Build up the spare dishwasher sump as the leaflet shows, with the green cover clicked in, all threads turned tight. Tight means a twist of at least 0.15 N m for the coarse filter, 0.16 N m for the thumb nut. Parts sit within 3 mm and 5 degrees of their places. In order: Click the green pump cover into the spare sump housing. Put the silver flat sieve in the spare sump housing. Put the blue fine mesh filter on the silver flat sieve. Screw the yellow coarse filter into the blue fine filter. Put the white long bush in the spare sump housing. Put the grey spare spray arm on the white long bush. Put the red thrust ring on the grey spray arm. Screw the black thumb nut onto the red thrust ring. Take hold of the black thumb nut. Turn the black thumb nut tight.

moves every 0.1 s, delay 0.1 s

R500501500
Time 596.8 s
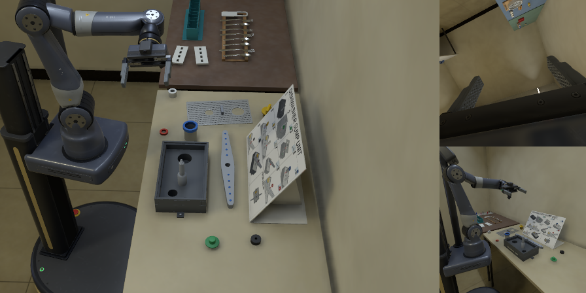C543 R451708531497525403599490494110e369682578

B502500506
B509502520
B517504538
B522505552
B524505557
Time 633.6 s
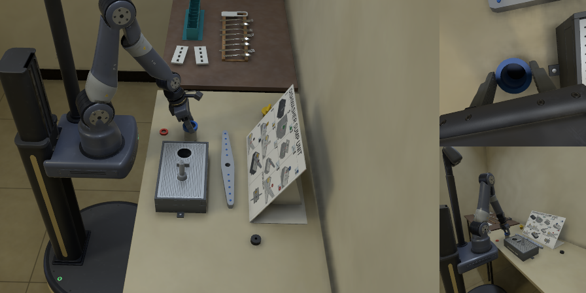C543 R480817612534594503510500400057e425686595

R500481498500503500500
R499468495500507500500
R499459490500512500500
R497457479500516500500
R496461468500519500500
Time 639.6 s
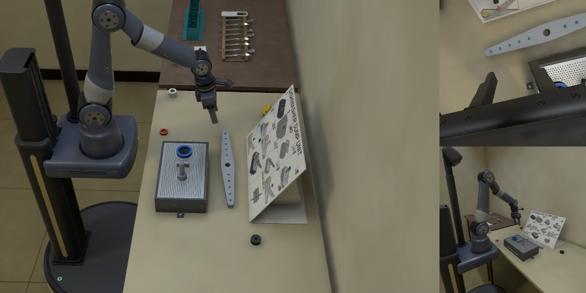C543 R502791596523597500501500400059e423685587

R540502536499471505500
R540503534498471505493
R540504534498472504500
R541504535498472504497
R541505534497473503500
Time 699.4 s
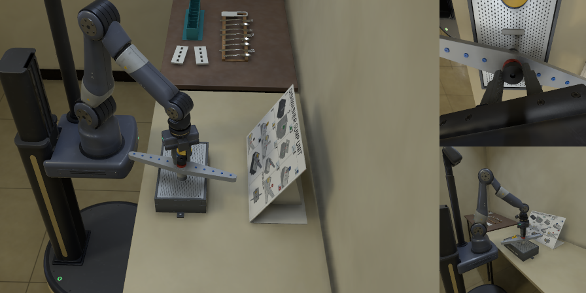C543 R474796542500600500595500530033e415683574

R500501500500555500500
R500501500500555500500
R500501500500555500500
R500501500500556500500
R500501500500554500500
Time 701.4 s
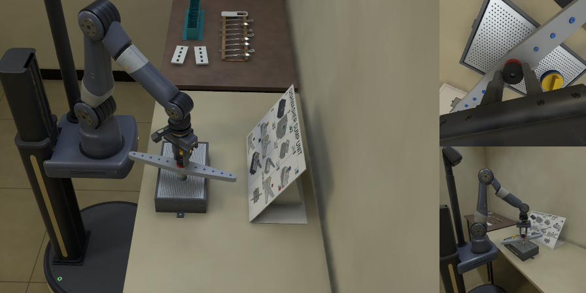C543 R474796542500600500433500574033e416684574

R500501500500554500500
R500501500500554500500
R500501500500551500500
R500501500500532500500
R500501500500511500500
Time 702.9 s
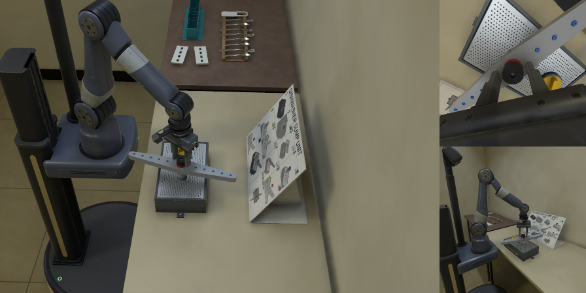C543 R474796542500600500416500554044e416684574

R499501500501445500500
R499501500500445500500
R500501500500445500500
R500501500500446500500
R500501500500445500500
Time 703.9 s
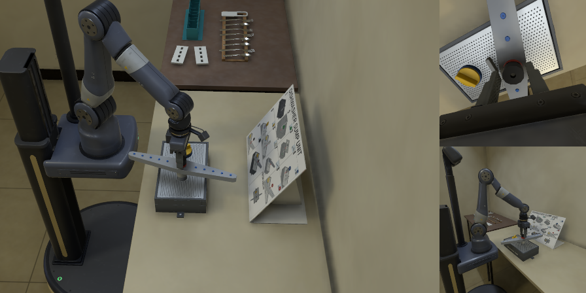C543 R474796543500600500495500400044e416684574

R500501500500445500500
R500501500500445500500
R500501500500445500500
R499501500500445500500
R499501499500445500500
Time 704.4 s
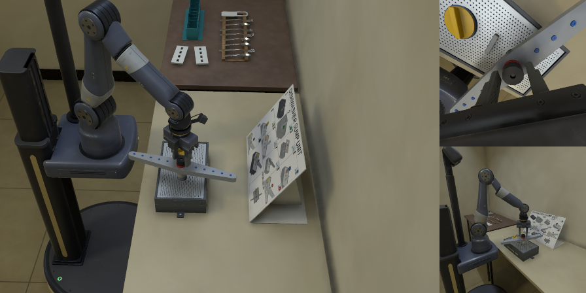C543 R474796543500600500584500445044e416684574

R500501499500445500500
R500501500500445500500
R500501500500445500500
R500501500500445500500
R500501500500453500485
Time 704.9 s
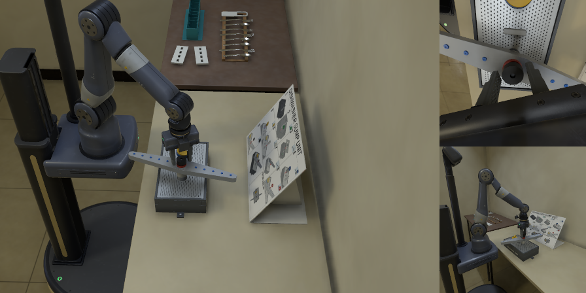C543 R474796542500600500594500535044e416684574

R500501500500492500500
R500501500500533500500
R500501500500552500500
R500501500500555500500
R500501500500554500496
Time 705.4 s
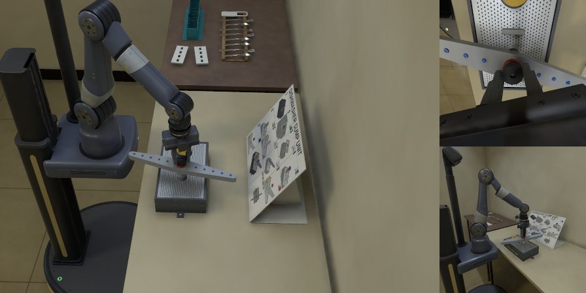C543 R474796542500600500598500520033e416684574

R500501500500555500500
R500501500500556500500
R500501500500555500500
R500501500500554500500
R500501500500555500500
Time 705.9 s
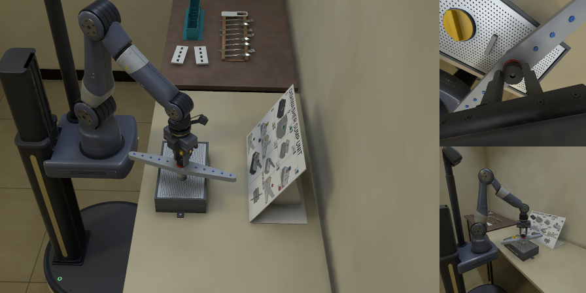C543 R474796542500600500574500433033e416684574

R500501500500555500500
R500501500500556500500
R500501500500555500500
R500501500500554500500
R500501500500555500500
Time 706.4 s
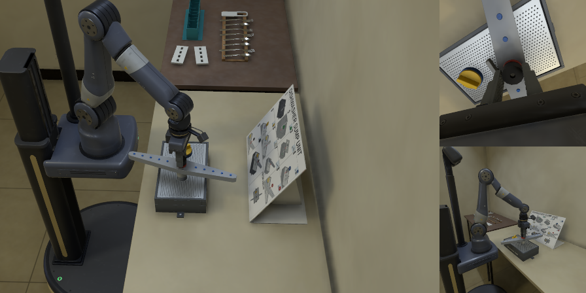C543 R474796542500600500469500405033e416684574

R500501500500555500500
R500501500500555500500
R500501500500555500500
R500501500500554500500
R500501500500554500500
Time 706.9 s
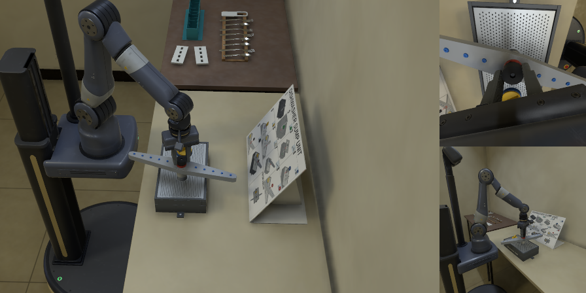C543 R474796542500600500402500479033e416684574

R500501500500555500500
R500501500500555500500
R500501500500555500500
R500501500500555500500
R500501500500555500500
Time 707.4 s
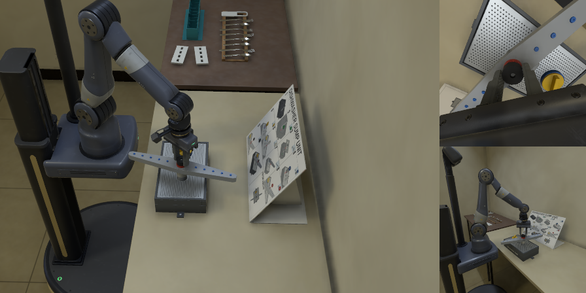C543 R474796542500600500425501566033e416684574

R500501500500556500500
R500501500500555500500
R500501500500551500500
R500501500500532500500
hold
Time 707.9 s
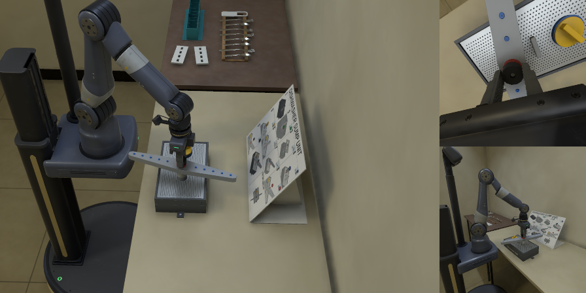C543 R474797542500600500523500597033e416684574

R500501500500502500500
hold
hold
R500501500501477500511
R500501500501454500500
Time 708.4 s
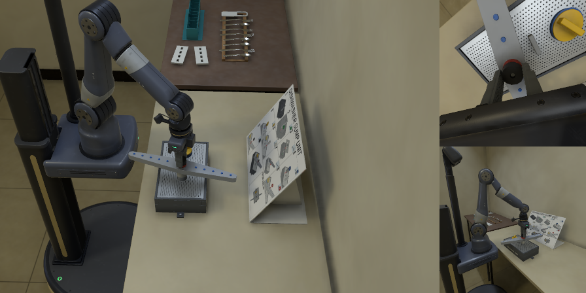C543 R474797542500600500523500597033e416684574

R500501500500446500500
R500501500500444500500
R500501500500444500500
R500501500500446500500
R499501500500446500500
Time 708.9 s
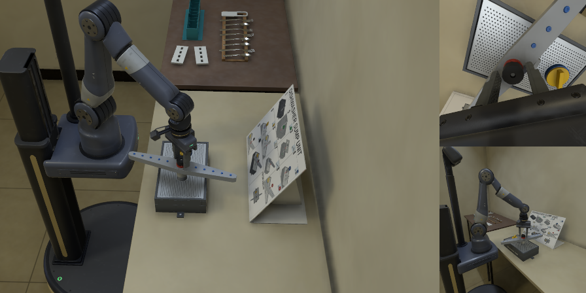C543 R474797542500600500436500577044e416684574

R499501500500444500500
R500501500501444500500
R500501500501445500500
R500501500500446500500
R500501500500446500500
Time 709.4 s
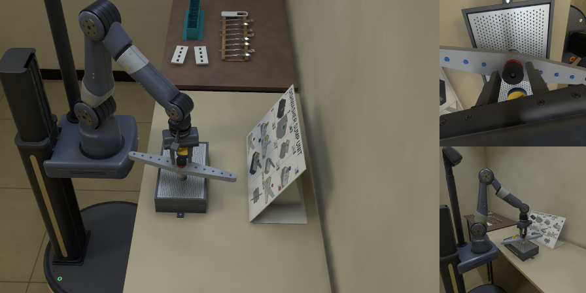C543 R474797542500600500404500473044e416684574

R500501500500445500500
R500501500500445500500
R500501500500444500500
R500501500500445500500
R500501500500446500500
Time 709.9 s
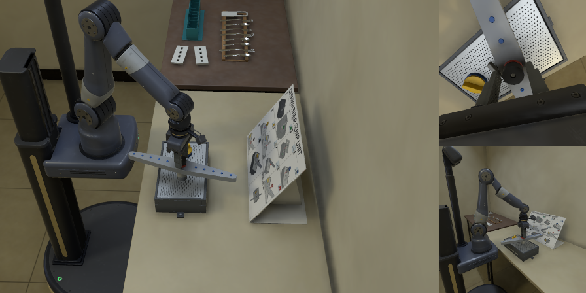C543 R474797542500600500475500403044e416684574

R499501500500445500500
R499501500500445500500
R500501500500445500500
R500501500500444500500
R500501500500445500500
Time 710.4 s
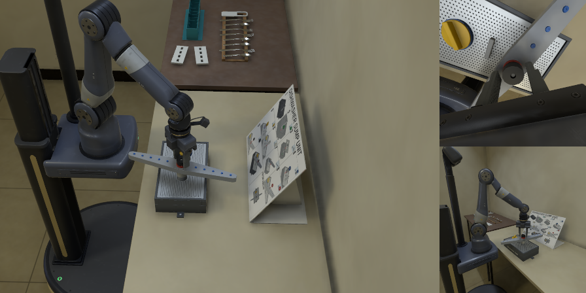C543 R474797543500600500571500429044e416684574

R500501500500445500500
R500501500500445500500
R500501500500445500500
R500501500500445500500
R500501499500445500500
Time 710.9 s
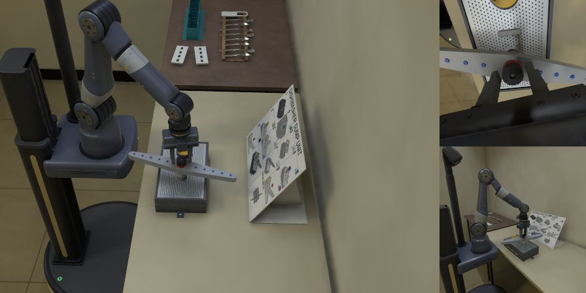C543 R474797543500600500599500516044e416684574

R500501499500453500485
R500501500500490500500
R500501500500530500500
R500501500500548500500
R500501500500552500500
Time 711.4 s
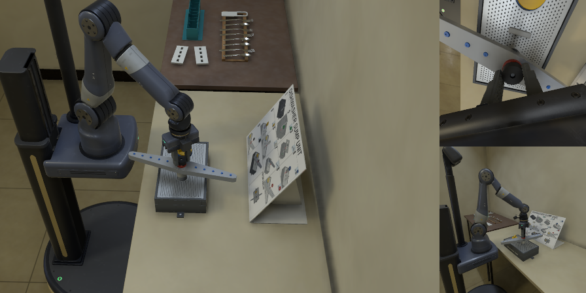C543 R474797542500600500586500551033e416684574

R500501500500552500500
R500501500500552500500
R500501500500552500500
R500501500500553500500
R500501500500553500500
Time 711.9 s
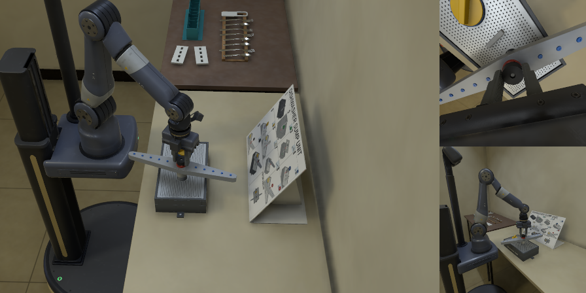C543 R474797542500600500586500449033e416684574

R500501500500552500500
R500501500500551500500
R500501500500552500500
R500501500500552500500
R500501500500551500500
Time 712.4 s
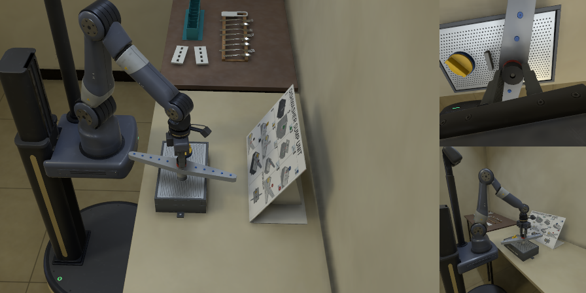C543 R474797542500600500514500401033e416684574

R500501500500552500500
R500501500500552500500
R500501500500551500500
R500501500500552500500
R500501500500552500500
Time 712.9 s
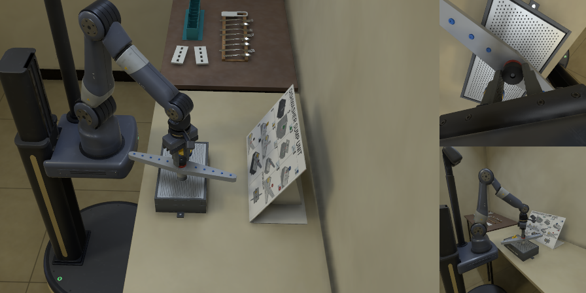C543 R474797542500600500425500433033e416684574

R500501500500552500500
R500501500500552500500
R500501500500552500500
R500501500500552500500
R500501500500550500500
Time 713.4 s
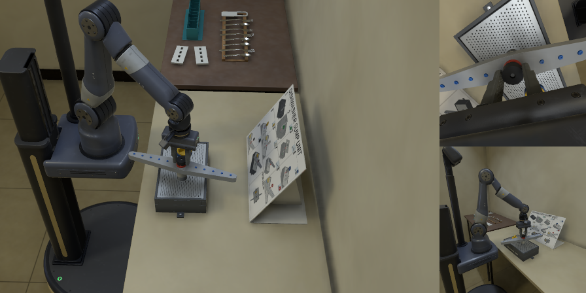C543 R474797542500600500406500534033e416684574

R500501500500543500500
R500501500500536500500
R500501500500532500500
R500501500500531500500
R500501500500531500500
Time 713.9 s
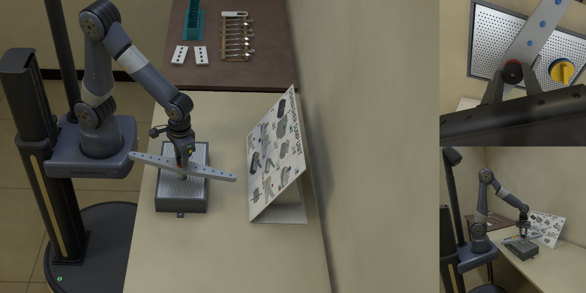C543 R474797542500600500452501588034e416684574

R499501500500530500500
R499501500500519500500
R500501500500507500495
hold
hold
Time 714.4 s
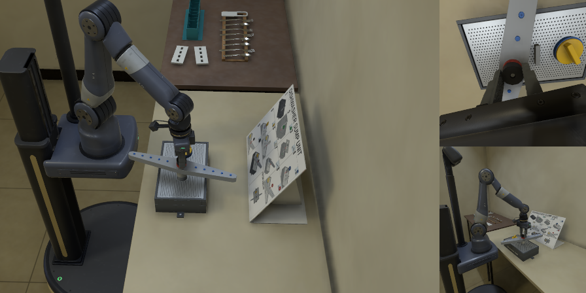C543 R474797542500600500485500599033e416684574

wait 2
R500501500500510500492
R500501500500519500500
R499501500500524500500
R499501500500524500500
R499501500500516500500
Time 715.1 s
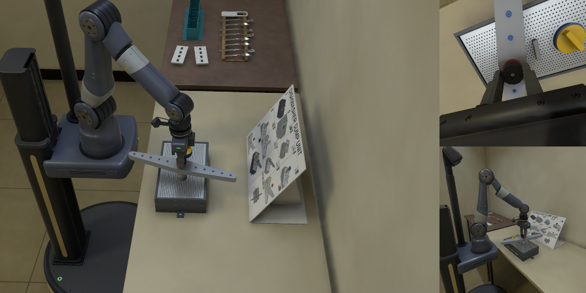C543 R474797542500600500510500600034e416684574

hold
hold
R500501500500501500515
hold
hold
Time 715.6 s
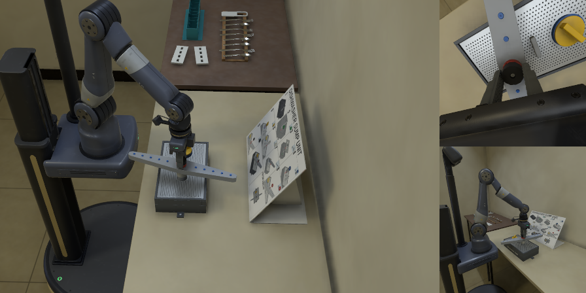C543 R474797542500600500519500598038e416684574

hold
hold
hold
R500491500500499500500
R500482500500495501500
R499480500501483503500
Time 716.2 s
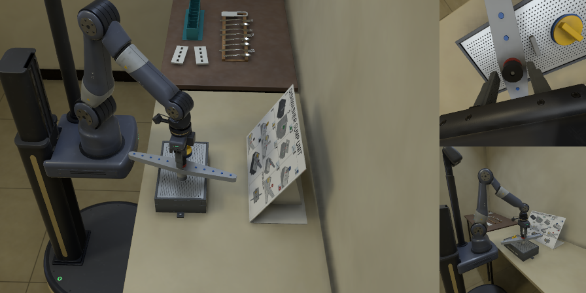C543 R474794542500600500518500598048e415683574

R498483500501470505503
R498484499500464505500
R498486499499462505503
R498487499498461506500
R499488498497461506504
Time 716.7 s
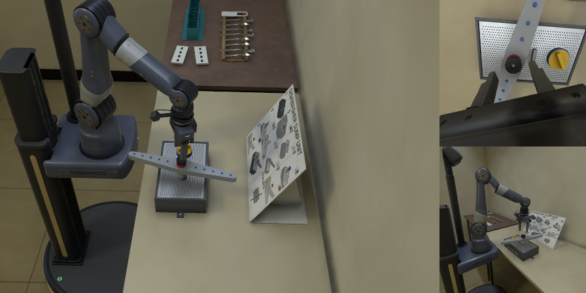C543 R473785542493600497466500594054e412683576

R499489498496461505500
R500489498496461504503
R500489498495462503500
R500489497495462502504
R500490498494461502500
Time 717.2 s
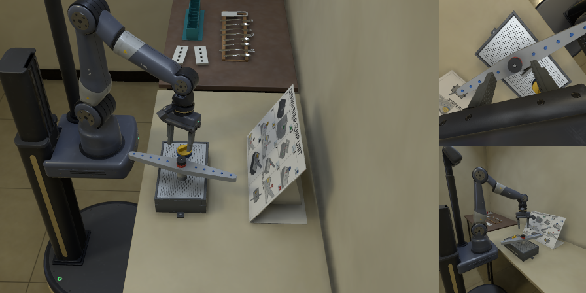C543 R473778541491598483412500547061e407682580

R500491499494462501504
R499493500495462500500
R498495501495463499500
R497499503494463498500
R496501504495464498500
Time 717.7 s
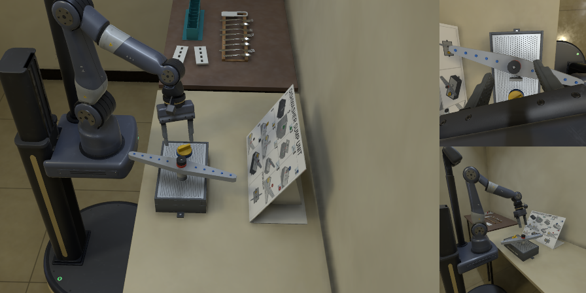C543 R473773541508595471403501475069e395681584

R497497504496465498500
R498491503496468497500
R499489503496472496500
R500490503497476497500
R500492502499482498500
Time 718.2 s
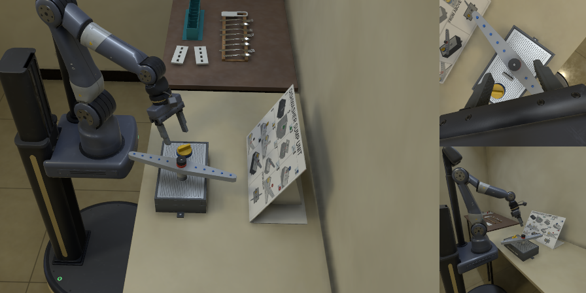C543 R471769543531592475436500423069e381683591

R500494502499488499500
R500497501
R500499500500498500500
hold
hold
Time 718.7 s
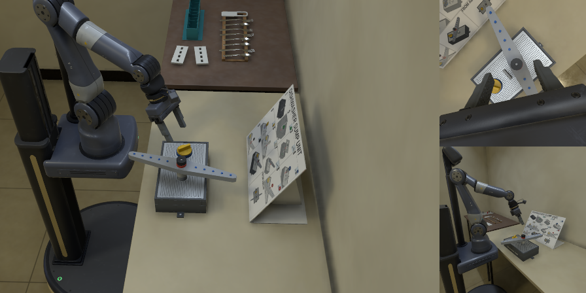C543 R471766544537591480453500412069e379684594

hold
hold
hold
hold
hold
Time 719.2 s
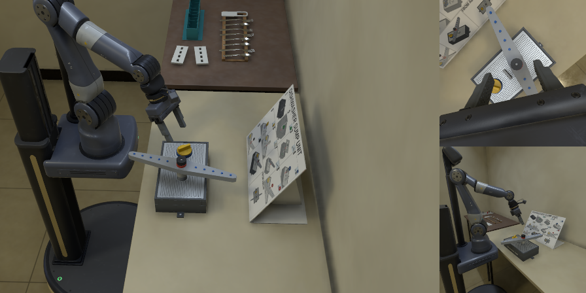C543 R471766544537591480453500412069e379684594

hold
hold
hold
hold
hold
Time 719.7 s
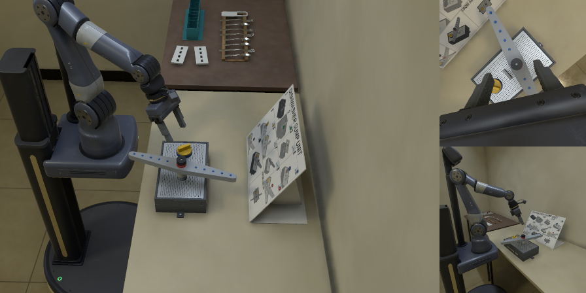C543 R471766544537591480453500412069e379684594

done
